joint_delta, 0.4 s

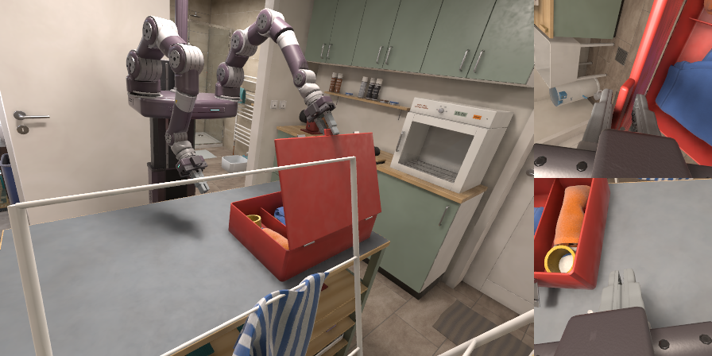R joints -13 44 60 95 1 -68 0, 426 -104 1029, 74 17 -65, 22 -98 0, 4. L joints 6 30 21 87 -1 -2 -88, 648 252 1276, 70 8 -71, -71 -8 -70, 25. Torso joints 976. Base. Camera 1220 -514 1462, -69 61 -38, 61 78 13

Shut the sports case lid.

R500500500500500500500503 L502469529550516457487497 B500500500
